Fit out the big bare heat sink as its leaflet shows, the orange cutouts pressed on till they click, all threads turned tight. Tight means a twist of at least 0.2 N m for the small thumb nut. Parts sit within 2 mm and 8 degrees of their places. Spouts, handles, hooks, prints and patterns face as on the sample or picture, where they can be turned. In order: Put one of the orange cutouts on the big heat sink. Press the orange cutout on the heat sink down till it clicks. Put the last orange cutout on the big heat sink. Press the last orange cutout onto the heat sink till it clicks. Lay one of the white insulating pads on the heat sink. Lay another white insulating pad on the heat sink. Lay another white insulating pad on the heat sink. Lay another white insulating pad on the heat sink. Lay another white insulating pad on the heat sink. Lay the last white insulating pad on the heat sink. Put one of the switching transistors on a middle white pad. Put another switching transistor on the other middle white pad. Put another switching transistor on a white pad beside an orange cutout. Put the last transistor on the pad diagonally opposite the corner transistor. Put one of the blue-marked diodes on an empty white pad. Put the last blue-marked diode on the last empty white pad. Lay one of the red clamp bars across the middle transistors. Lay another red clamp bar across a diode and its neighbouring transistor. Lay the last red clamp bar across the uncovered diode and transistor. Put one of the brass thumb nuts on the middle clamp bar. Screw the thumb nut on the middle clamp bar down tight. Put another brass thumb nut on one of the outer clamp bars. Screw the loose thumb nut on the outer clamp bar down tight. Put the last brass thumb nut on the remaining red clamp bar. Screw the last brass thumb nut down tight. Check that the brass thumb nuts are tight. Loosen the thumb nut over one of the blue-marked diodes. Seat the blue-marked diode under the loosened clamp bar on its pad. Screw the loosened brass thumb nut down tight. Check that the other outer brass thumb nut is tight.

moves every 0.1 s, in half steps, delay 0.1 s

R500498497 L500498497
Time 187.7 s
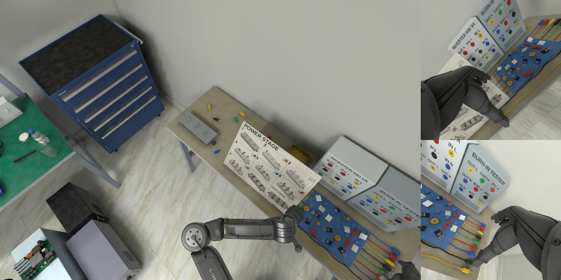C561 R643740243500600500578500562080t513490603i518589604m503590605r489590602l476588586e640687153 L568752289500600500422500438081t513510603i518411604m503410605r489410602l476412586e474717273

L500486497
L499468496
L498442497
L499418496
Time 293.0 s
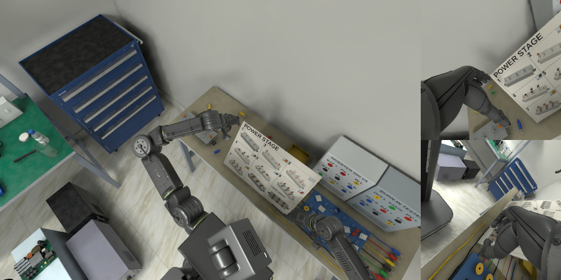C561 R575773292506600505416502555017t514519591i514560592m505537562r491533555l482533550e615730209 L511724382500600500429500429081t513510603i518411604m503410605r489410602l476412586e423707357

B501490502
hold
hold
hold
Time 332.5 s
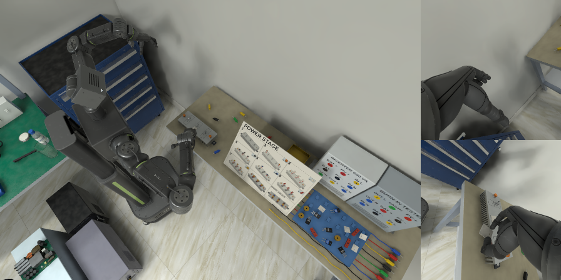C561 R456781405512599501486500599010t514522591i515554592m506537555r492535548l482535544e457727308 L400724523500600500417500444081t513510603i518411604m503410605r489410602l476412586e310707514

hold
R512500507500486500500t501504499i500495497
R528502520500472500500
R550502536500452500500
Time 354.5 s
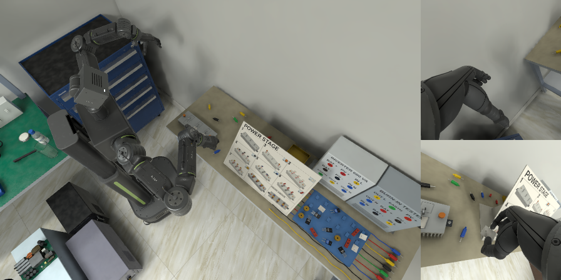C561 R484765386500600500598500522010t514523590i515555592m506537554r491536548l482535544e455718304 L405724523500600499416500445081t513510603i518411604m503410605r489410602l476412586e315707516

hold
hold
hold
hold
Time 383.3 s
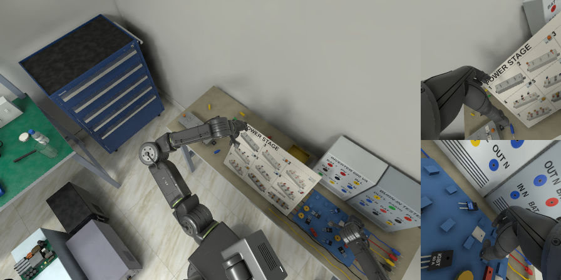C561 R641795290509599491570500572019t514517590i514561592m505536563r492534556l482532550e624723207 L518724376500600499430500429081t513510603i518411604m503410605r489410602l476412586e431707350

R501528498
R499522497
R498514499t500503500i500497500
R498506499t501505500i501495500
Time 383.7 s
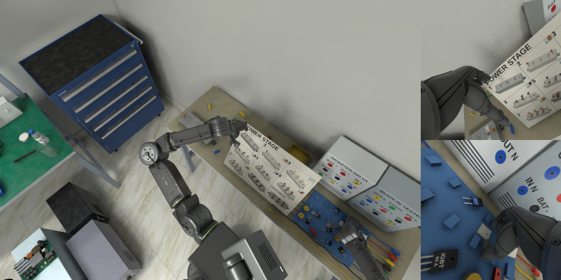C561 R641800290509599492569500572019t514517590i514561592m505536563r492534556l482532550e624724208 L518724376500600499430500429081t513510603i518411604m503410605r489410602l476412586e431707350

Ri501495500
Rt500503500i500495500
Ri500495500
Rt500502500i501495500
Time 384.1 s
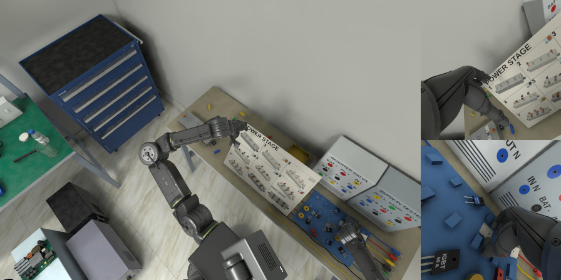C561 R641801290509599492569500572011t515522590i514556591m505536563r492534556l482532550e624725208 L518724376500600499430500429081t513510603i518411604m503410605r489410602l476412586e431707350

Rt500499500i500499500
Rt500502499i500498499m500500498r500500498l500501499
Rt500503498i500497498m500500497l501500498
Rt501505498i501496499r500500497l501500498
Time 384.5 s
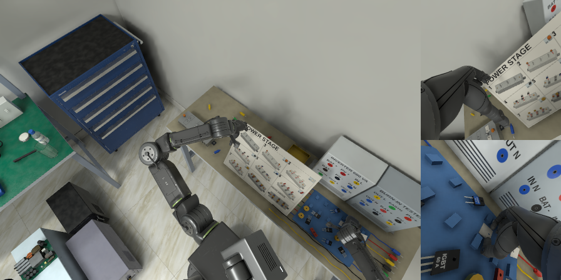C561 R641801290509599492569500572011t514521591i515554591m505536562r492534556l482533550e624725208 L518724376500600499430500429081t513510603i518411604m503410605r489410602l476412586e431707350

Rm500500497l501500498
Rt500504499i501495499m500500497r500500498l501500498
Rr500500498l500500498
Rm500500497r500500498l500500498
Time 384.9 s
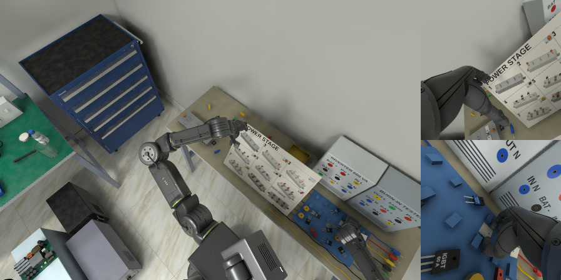C561 R641801290509599492569500572010t515522591i515555591m505536559r492534553l483533548e624725208 L518724376500600500430500429081t513510603i518411604m503410605r489410602l476412586e431707350

R501500498
R501498498m500500498r500501498l500501498
R501494498
R499488497
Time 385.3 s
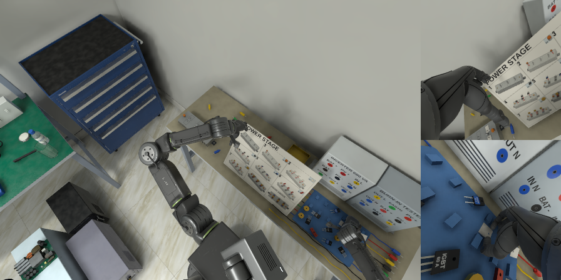C561 R641801290509599492569500572010t515522591i515554592m505537555r492534550l482533545e624725208 L518724376500600499430500429081t513510603i518411604m503410605r489410602l476412586e431707350

R498480499
R498464499t500504498m500501499r500501499l500501499
R498450499500498500500
R495432496500496500500
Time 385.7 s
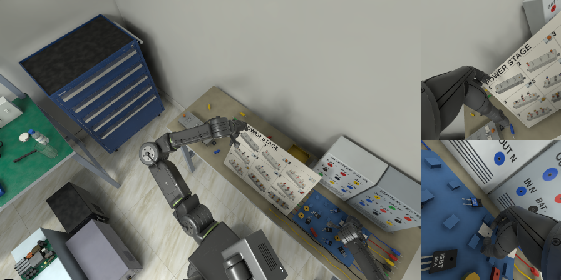C561 R641798290509599492569500572010t515522591i515554592m505537555r492535549l482534544e624724207 L518724376500600499430500429081t513510603i518411604m503410605r489410602l476412586e431707350

R492424489500492500500
R478432476500480500500
R464448460500464500500e488478438
R442470441499448502500
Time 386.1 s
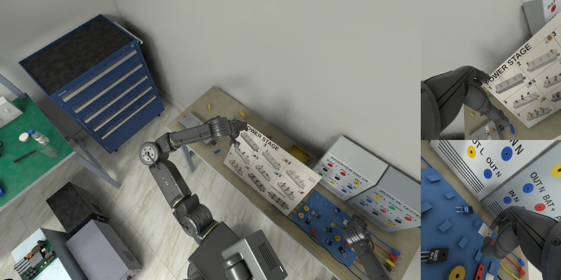C561 R640787289510599492566500575011t515522591i515554592m505537554r492535549l482535543e624719202 L518724376500600499430500429081t513510603i518411604m503410605r489410602l476412586e431707350

R426482424499436502500
R414490411499428502500
R409492404500422500500
R409490404500422500500
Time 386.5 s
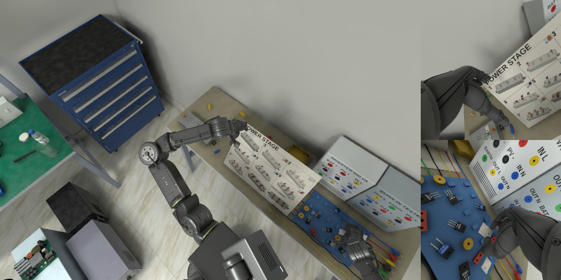C561 R629783278512599495537500593011t515522591i515554592m505537554r492535549l482535543e619719186 L518724376500600499430500429081t513510603i518411604m503410605r489410602l476412586e431707350

R411492408499426502500
R422492422501444503500
R437494438501466503500
R460496463
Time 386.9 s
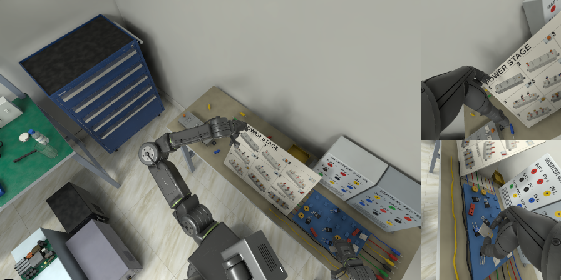C561 R615781263513599501496500600011t515522591i515554592m505537554r492535549l482535543e608724166 L518724375500600499430500429081t513510603i518411604m503410605r489410602l476412586e431707350

R480500481
hold
hold
hold
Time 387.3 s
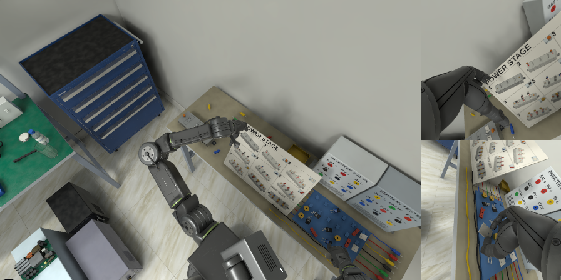C561 R610781258512599502490500599011t515522591i515554592m505537554r492535549l482535543e604725161 L518724376500600499430500429081t513510603i518411604m503410605r489410602l476412586e431707350

hold
B500503500
B500507499
B499513498
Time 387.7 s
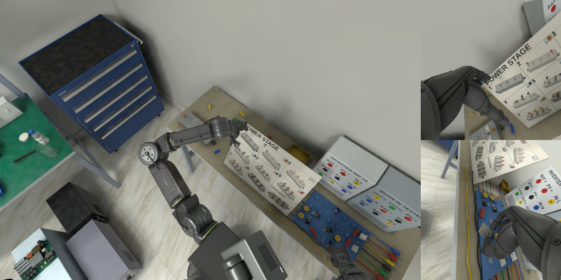C561 R610781258512599502490500599011t515522591i515554592m505537554r492535549l482535543e604725162 L518724376500600500430500429081t513510603i518411604m503410605r489410602l476412586e431707350

B499519497
B498525496
B498530495
B498535495
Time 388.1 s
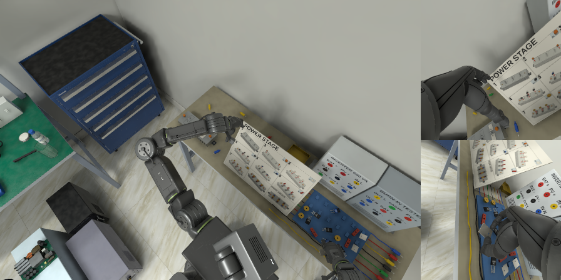C561 R603781263512599501491500600011t515522591i515554592m505537554r492535549l482535543e598725165 L513724381500600500429500430081t513510603i518411604m503410605r489410602l476412586e426707355

B498540494
B498545493
B498550492
B498554492
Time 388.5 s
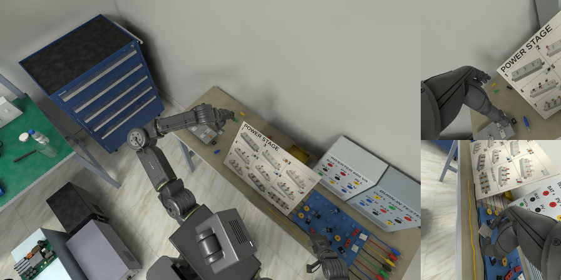C561 R591781272512599501493500600011t515522591i515554592m505537554r492535549l482535543e585725174 L503724392500600500428500431081t513510603i518411604m503410605r489410602l476412586e416707367

B497558491
B497562491
B497565490
B497568490
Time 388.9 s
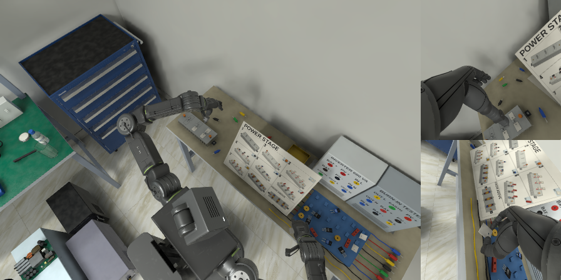C561 R577781284512599501495500600011t515522591i515554592m505537554r492535549l482535543e566725188 L491724406500600500426500432081t513510603i518411604m503410605r489410602l476412586e402707385

B497570489
R498498499 B497573489
B496575489
B496576489
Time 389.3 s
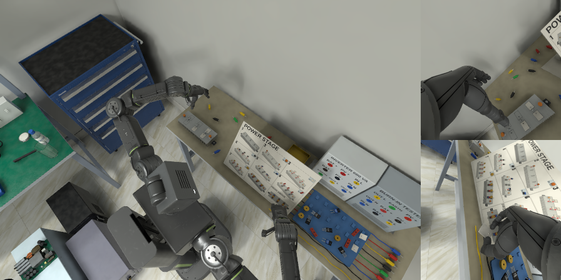C561 R554781303512599500498500600011t515522591i515554592m505537554r492535549l482535543e544725205 L473724428500600500424500435081t513510603i518411604m503410605r489410602l476412586e386707407

B496577488
B497578488
R500500500500498500500 B497578488
B497578488
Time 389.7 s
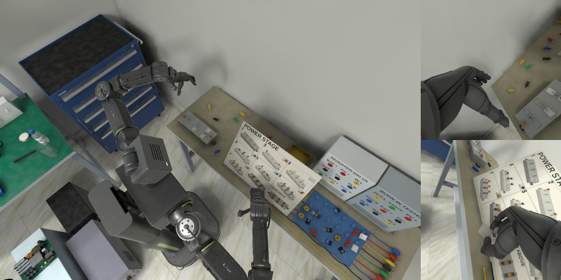C561 R533781323512599500501500600011t515522591i515554592m505537554r492535549l482535543e519725225 L456724450500600500422500438081t513510603i518411604m503410605r489410602l476412586e368707432

B496577488
B496576488
B496574489
B497573489
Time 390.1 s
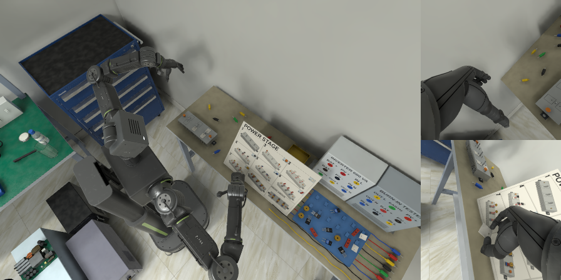C561 R513781343512599500504500600011t515522591i515554592m505537554r492535549l482535543e496725245 L439724473500600499420500440081t513510603i518411604m503410605r489410602l476412586e352707457

B497570489
B497567490
B497564490
B497561491
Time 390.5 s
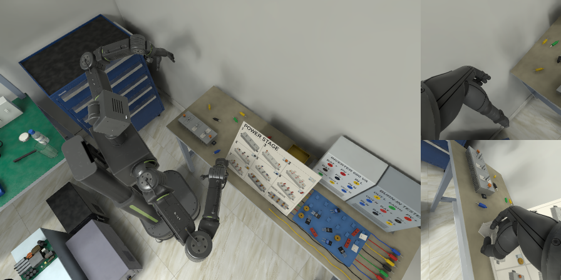C561 R497781359512599499507500600011t515522591i515554592m505537554r492535549l482535543e475725265 L427724491500600499418500442081t513510603i518411604m503410605r489410602l476412586e337707481

B497558491
B497554492
B498549492
B498544493
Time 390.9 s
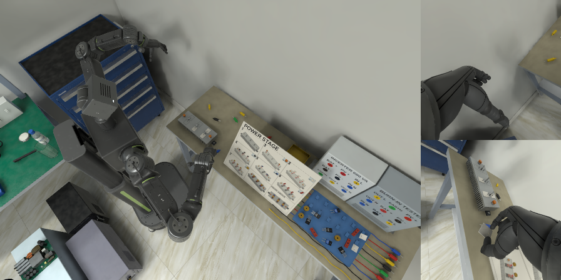C561 R481781377512599499509500600011t515522591i515554592m505537554r492535549l482535543e457725282 L414724511500600499417500445081t513510603i518411604m503410605r489410602l476412586e326707501

B498539494
B498534495
B498529496
B499524497
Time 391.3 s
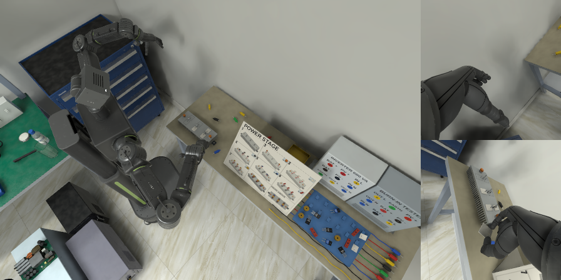C561 R472781387512599499511500599011t515522591i515554592m505537554r492535549l482535543e446725293 L408724521500600499416500446081t513510603i518411604m503410605r489410602l476412586e318707515

B499518497
B500513498
B500507499
hold
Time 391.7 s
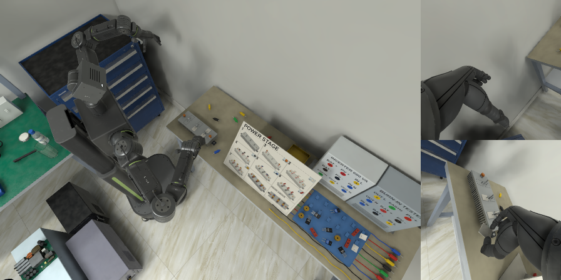C561 R468781393512599499512500599011t515522591i515554592m505537554r492535549l482535543e440725299 L405724528500600499415500447081t513510603i518411604m503410605r489410602l476412586e314707522

hold
hold
hold
hold
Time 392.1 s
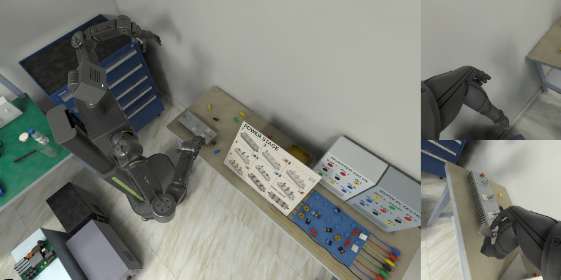C561 R468781392512599499512500599011t515522591i515554592m505537554r492535549l482535543e440725300 L405724528500600500415500447081t513510603i518411604m503410605r489410602l476412586e314707523

R492500517500492500500
R484500533500482500500
R476500562500468500500
R466500585500456500500
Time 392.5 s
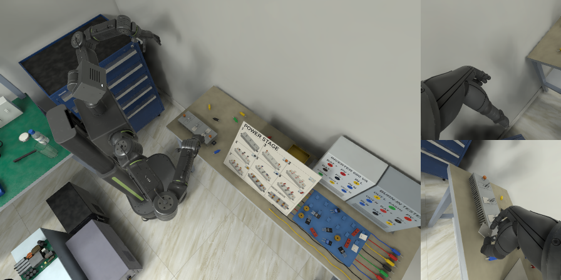C561 R467781395512599499508500600011t515522591i515554592m505537554r492535549l482535543e442725301 L405724528500600500415500447081t513510603i518411604m503410605r489410602l476412586e314707523

R457502609500444500500
R449502624500436500500e604464628
R447502634502432500500e599468650
R447502634502432500500e585474659
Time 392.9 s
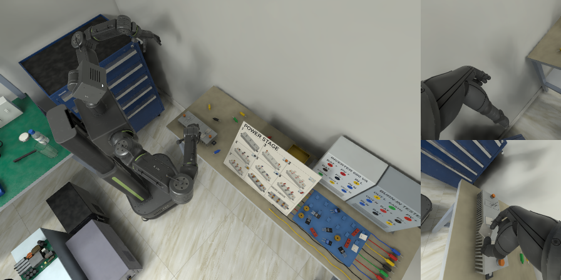C561 R460781411512599502479501598011t515522591i515554592m505537554r492535549l482535543e458720317 L405724528500600500415500447081t513510603i518411604m503410605r489410602l476412586e314707523

R449502626502436500500e566486651
R454504613502442500500
R461512590502452500500
R470524567502462500500i500495497
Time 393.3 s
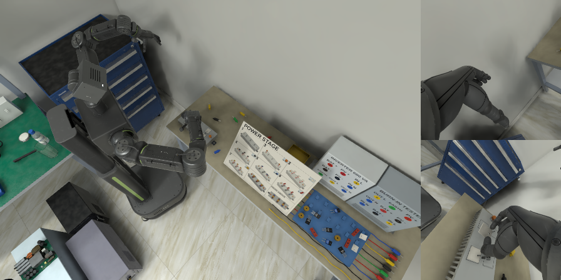C561 R451782436510599506441501580011t515522591i515554592m505537554r492535549l482535543e470716342 L405724528500600500415500447081t513510603i518411604m503410605r489410602l476412586e314707523

R483534539502476500500
R491538521
R497528505
hold
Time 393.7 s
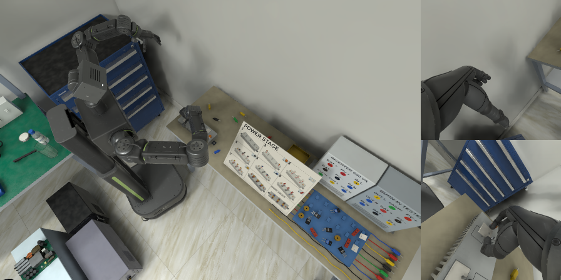C561 R448787443508599508430500572011t515522591i515554592m505537554r492535549l482535543e473721355 L405724528500600500415500447081t513510603i518411604m503410605r489410602l476412586e314707523

hold
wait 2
R500500498
R501502496
R501504496
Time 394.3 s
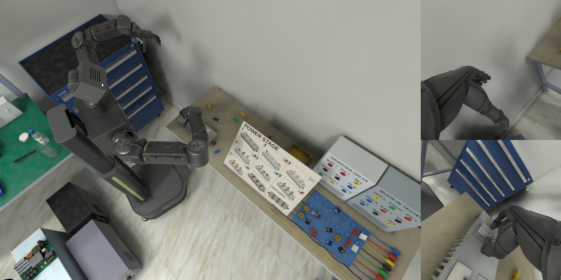C561 R448789443509599508430500571011t515522591i515554592m505537554r492535549l482535543e473722355 L405724528500600499415500447081t513510603i518411604m503410605r489410602l476412586e314707523

R499506496
R498506498
hold
hold
